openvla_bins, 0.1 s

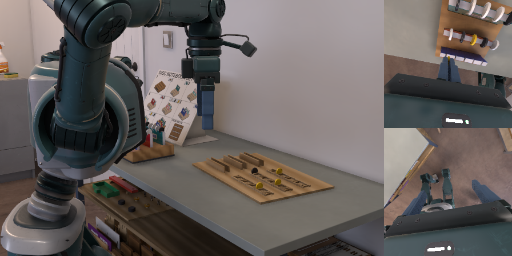R 25 -23 988, 0 97 23, 6 23 -97, 110. L -262 -31 1897, 0 97 23, 56 19 -81, 3. Base. Camera 546, 0 -97 -23

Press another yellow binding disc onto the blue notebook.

128 128 128 128 128 128 255 127 129 129 128 127 128 0 128 128 128
